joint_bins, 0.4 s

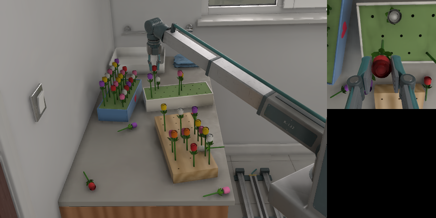R joints -13 105 271 273 -2 -100 -147, 1016 220 226, 9 -1 -100, -34 -94 -2, 25. Torso joints 687. Base. Camera -567 1048 983, 76 -42 -49, -50 -87 -3

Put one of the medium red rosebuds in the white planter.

128 127 128 128 128 129 128 61 128 128 128 128
